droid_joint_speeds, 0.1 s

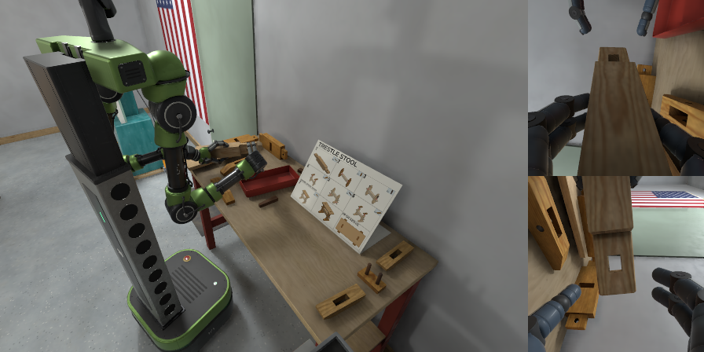R joints 17 -13 123 40 -84 -64, 503 -143 162, 65 76 -5, -5 11 99, 78, tips 0 -48 146, 12 47 146, -12 47 146. L joints -35 -26 127 -7 -50 10, 455 -2 145, 89 -45 3, 2 -2 -100, 50, tips 0 35 145, 12 -32 146, -12 -31 146. Torso joints 592. Base. Camera -333 -956 833, 61 54 -57, 65 -76 -2

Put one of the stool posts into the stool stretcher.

[-0.10, 0.03, -0.02, -0.04, 0.05, 0.08, 0.39, 0.000, 0.000, 0.000, 0.000, 0.000, 0.000, 0.000, 0.000, 0.000, 0.00, 0.00, 0.00, 0.00, 0.00, 0.00, 0.72, 0.000, 0.000, 0.000, 0.000, 0.000, 0.000, 0.000, 0.000, 0.000, 0.000, 0.000, 0.000, 0.00]
